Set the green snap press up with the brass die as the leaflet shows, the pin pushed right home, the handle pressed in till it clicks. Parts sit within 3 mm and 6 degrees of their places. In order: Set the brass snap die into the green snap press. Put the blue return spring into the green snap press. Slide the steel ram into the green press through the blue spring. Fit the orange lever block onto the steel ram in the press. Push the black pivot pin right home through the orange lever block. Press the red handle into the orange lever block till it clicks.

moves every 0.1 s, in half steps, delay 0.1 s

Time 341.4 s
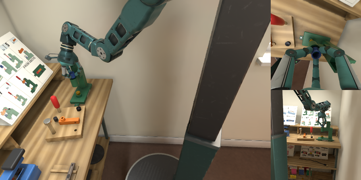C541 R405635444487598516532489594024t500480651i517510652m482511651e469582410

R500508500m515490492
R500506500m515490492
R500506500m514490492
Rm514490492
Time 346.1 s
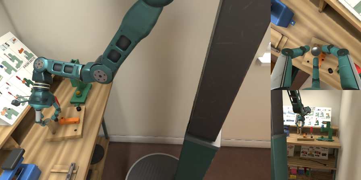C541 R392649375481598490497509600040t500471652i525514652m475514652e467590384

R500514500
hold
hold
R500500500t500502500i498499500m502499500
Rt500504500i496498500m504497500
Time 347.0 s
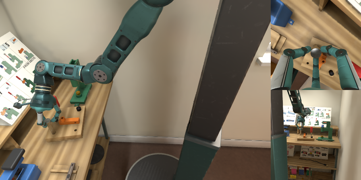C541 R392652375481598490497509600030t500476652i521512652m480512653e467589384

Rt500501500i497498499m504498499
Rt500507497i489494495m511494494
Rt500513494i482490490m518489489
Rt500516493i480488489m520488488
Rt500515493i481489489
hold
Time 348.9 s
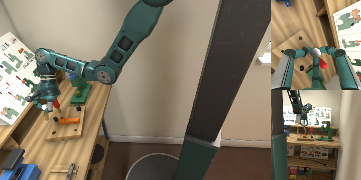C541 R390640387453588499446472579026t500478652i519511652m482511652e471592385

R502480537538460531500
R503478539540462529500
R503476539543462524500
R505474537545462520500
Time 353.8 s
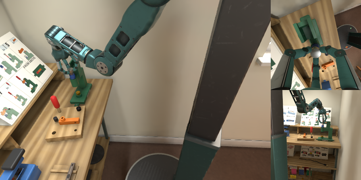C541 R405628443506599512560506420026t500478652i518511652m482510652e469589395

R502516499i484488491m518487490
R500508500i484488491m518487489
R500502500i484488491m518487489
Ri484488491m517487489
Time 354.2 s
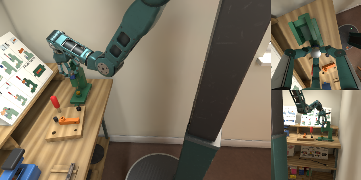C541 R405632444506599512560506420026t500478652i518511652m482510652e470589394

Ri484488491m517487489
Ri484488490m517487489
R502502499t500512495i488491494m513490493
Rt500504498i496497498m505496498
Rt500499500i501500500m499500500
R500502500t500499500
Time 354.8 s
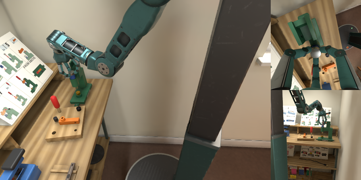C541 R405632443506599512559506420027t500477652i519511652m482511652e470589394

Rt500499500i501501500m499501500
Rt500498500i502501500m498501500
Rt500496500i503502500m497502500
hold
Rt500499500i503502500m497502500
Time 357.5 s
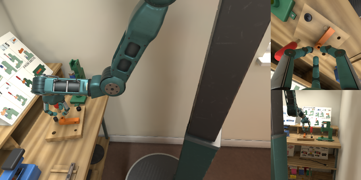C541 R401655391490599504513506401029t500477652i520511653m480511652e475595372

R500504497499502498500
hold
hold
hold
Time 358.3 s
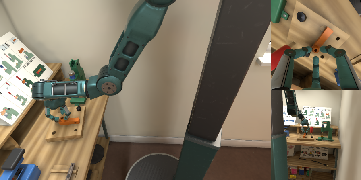C541 R401661389492600503511504401029t500477652i520511653m480511652e473594372

R500514500
hold
hold
Rt500502500i497499500m502499500
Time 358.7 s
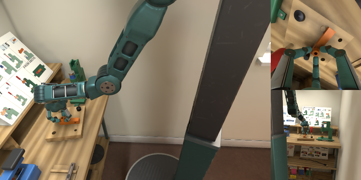C541 R401664389492600503511504401029t500477652i520511653m480511652e472593372

Rt500504500i496497500m504498500
Ri495497500
Rt500504500i495497500m504498500
Rt500504500i495497500m504498500
Rt500499500i495497500m504498500
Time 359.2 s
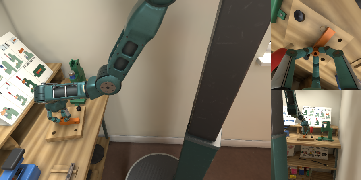C541 R401664389492600503511504401020t500481652i515509653m484509652e472593372

Rt500504498i493496496m506496497
Rt500513493i483490488m517490489
Rt500522488i474485480m526485481
Rt500522488i473484480m527484480
hold
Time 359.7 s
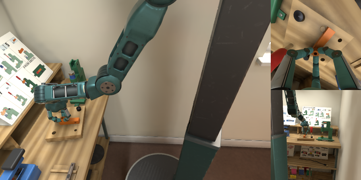C541 R401664389492600503511504401015t500483651i513507652m486508652e472593372

hold
hold
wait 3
R500474500
R500454500500502500500
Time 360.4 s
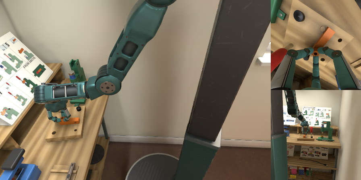C541 R401664389492600503511504401015t500484651i513507652m486508652e472593372

R497458500500516503500
R496470501498530507500
R488470502496544514500
R483466501495556519500i472484479
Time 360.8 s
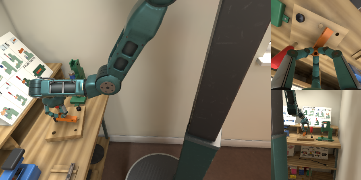C541 R400656389489599504495503400015t500484651i513507652m486508651e472593372

R481464502492560522500
R483462504490558526500
R485464507487556529500
R488466507486554530500
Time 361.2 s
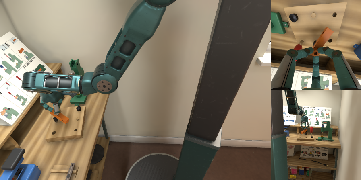C541 R396649390475597506458494410015t500484651i513507652m486508651e469592372

R488466510483552532500
R489466512480552532500
R490468510477550532500
R492470512473550533500
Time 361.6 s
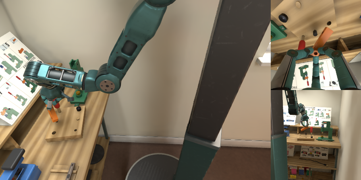C541 R392641393453588509428467439015t500484651i513507652m486508651e472593374

R493472514471548534500
R494470515470546533500
R497472515466544531500
R496472517463544531500
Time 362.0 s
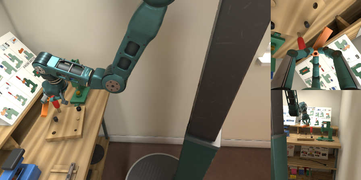C541 R390636395438577511423442472015t500484651i513507652m486508651e477596377

R497472518460542527500
R498472520458542527500
R498472520455542524500
R498472520453540521500
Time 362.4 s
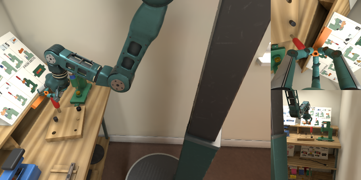C541 R389629400425565513438424522015t500484651i512507652m486508651e482598381

R502472522452538517500
R503474523451540512500
R501472523449540511500
R501472523448540506500
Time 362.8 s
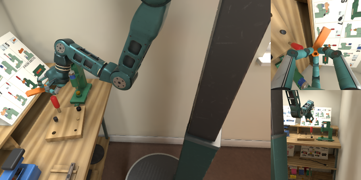C541 R389624404423562514460435564014t500484651i512507652m486508651e485598384

R503472526450540502500
R506474526451540497500
R506474526452540493500
R506474526454542491500i474484479m526484482
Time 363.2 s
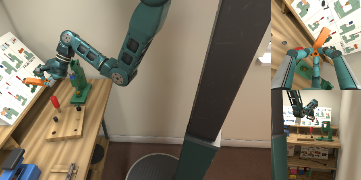C541 R390618410427567513484465592014t500484651i512507652m486508651e484597389

R507476528454544489500
R507476528457544486500
R509476529460546483500
R510476531462548479500
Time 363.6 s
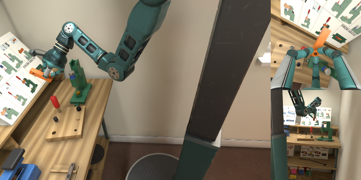C541 R391614415437577512511494599015t500484651i512507652m486508651e481595394

R511478532465550480500
R512478534468550480500
R514480535471552477500
R515480537474554475500
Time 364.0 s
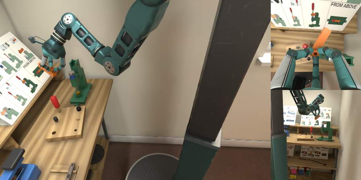C541 R394610423457590509552517584015t500484651i512507652m486508651e477592399

R519482539478554477500
R520482540481556477500
R523486543484558477500i473484479m525484482
R523488543485560479500i473484479m525484482
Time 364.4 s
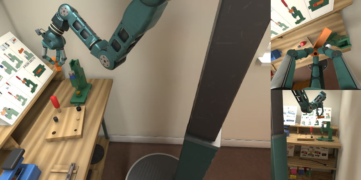C541 R398607432478597506584516552015t500484651i512507652m486508651e472587404

R524496542489560480500i473484479m525484482
R523502541493558485500m525484482
R519508529497546490500m525484482
R511512514499530496500m525484482
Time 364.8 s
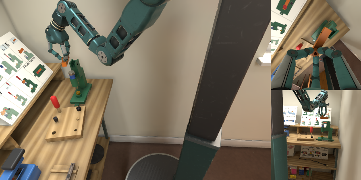C541 R404607441494600504599506510015t500484651i512507652m486508651e470585407

R504508505500516497500m525484482
R501502502502508499500m525484482
Rm525484482
Rm525484482
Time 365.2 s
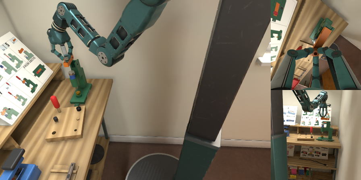C541 R405609443496600504600504498015t500484651i512507652m486508651e470585406

R502496499m525484482
Rm525484482
Rm525484482
Rm525484482
Ri473484478m525484482
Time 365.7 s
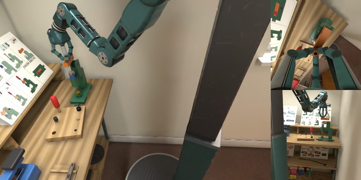C541 R405609443496600504600504498015t500484651i512507652m486508651e471585406

Ri473484478m525483482
Rm525483482
Rm525483482
R502496499500500500500i473484478m525483482
Ri473484478m525483482
R502500499502502499500i473484478m525483482
R502506499504506499500i473484478m525483482
R500512497506508498500i473484478m525483482
R500512497506510498500i473484478m525483482
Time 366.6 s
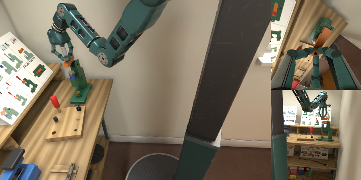C541 R405610443497600504600503497015t500484651i512507652m486508651e471586405

R502510499505508496500i473484478m525483482
R500508500i473484478m525483482
R500508500i473484478m525483482
R502510499501500502500i473484478m525483482
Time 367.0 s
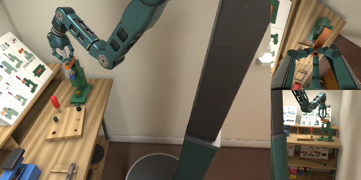C541 R405613442499600508600501491015t500484651i512507652m486508651e471587403

R503516500i473484478m525483482
R501522502i473484478m525483482
R501524502i473484478m525483482
R501522504i473484478m524483482
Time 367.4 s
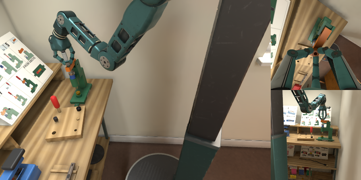C541 R405617443499600508600502491015t500484651i512507652m486508651e472588402

R501514507i473484478m524483483
R501508507i473484478m524483483
Ri473484478m524483482
Ri473484478m524483482
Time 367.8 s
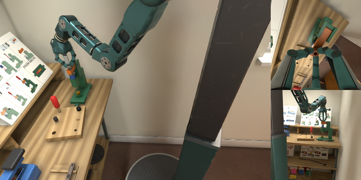C541 R405621444499600508600502491014t500484651i512507652m486508651e473588402

Rm524483482
Rm524483482
Rm524483483
R500502500500500500500t500510495i485491491m513491493
Rt500499500i499500500m501500500
Ri501500500m499500500
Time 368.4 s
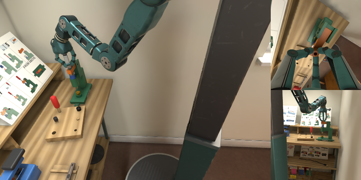C541 R405621444499600508600502491015t500483651i512507652m485508651e473588402

Rt500499500i501501500m499501500
R499502498t500499500i501501499m499501500
Rt500498500i502501500m498501500
Rt500497499i503502499m498501499
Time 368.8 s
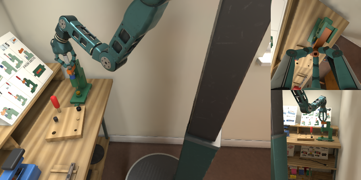C541 R405622444499600508600502491020t500481652i515508652m483510652e473588402

Rt500498500m498501500
Ri503502500
R500486500t500500501
R500464500
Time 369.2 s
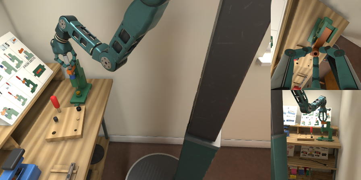C541 R405622444499600508600502491025t500479651i517510652m482511652e473588402

R502456490500498503500t500500501
R507468474501496507500t500499500i501501500
R510490450501496514500t500499500
R510512427506494523500m499500501
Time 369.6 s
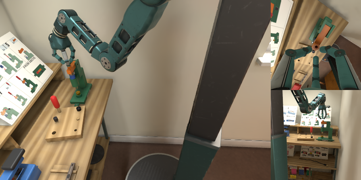C541 R406614440494599508600506493027t500478652i519511652m481511652e473589402

R506528412507492528500
R501540411507490531500
R492548415506490526500
R486556421504492515500
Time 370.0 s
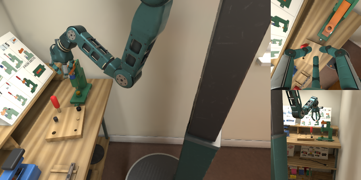C541 R406621422473596513596527500028t500478652i519511652m480511653e488599388

R479560424500492503500
R473564429495492491500
R467566434493492479500
R462568438491492471500
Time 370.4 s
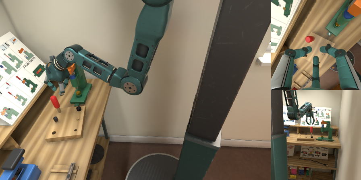C541 R401634405474596510596526506028t500478652i519511652m481511653e494602381

R461572447490494469500
R459576453490494472500
R464574465491494479500
R474568478493496488500
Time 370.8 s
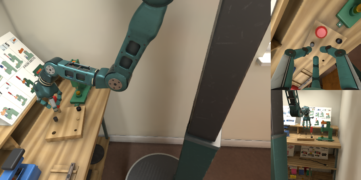C541 R392650394495600503599505510028t500478652i519511652m481511653e480597381

R487552487496498493500
R496528495
R499510498
R500502500498500501500
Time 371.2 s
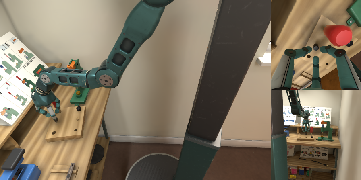C541 R390659391500600500599500511028t500478652i519511652m481511653e472593381

hold
hold
hold
hold
R501516502
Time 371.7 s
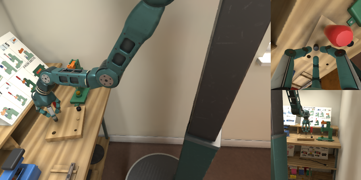C541 R390660391500600500599500511028t500478652i519511652m481511653e472593381

R500532503
R498532501
R498524501
R500514500
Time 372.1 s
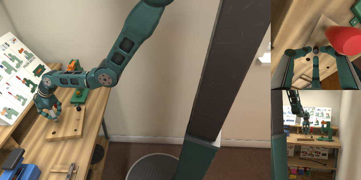C541 R390665392500600500599500511028t500478652i519511652m481511653e470592382

hold
hold
Rt500502500i498499500m503498500
Rt500504500i496498500m505497500
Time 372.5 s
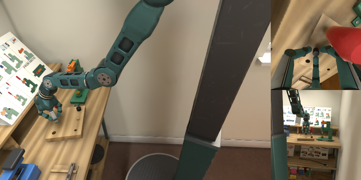C541 R390666392500600500599500511028t500478652i519511652m481511653e470592382

R500502500t500504500
Rt500504500i496498500m505497499
Rt500504500i496498500m505497499
Rt500504500i496498500m505497500
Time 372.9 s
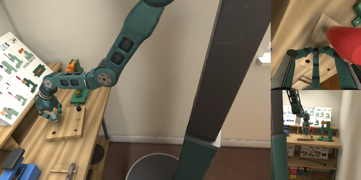C541 R390667392500600500599500511019t500482652i516509652m485508653e470592382

Rt500502499i497498498m504498498
Rt500508496i489494494m511494494
Rt500513493i483490489m517490489
Rt500514492i482489488m518490488
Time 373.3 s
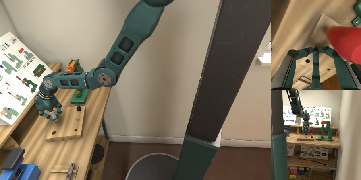C541 R390667392500600500599500511015t500483652i514508652m487507653e470592382

Ri482490489
hold
Rt500513494
hold
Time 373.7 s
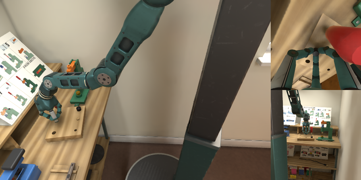C541 R390667392500600500599500511014t500484651i514508652m488507652e470592382

hold
R500476500
R500454500500498500500
R504460502503494503500
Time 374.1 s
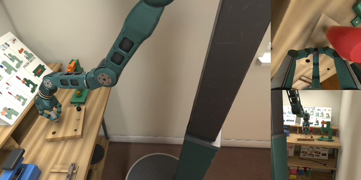C541 R390665392500600500599500511014t500484652i514508652m488507652e471592382

R511474507505486509500
R530480524510474518500
R548478543518462524500
R561478556526458528500
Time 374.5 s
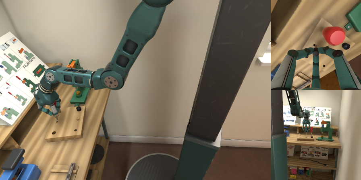C541 R392658394492600504597507522014t500484652i514508652m488507652e479596382

R565476560532456526500
R561478558536458525500
R553480555539458522500
R547482554542460520500
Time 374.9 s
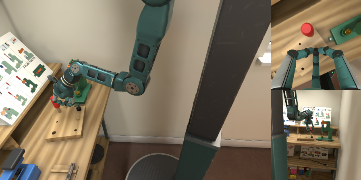C541 R405652407469593519582516555014t500484652i514508652m488507652e499603380

R546480556542460520500
R545480554542460517500
R542480554542460517500
R539480556544460518500
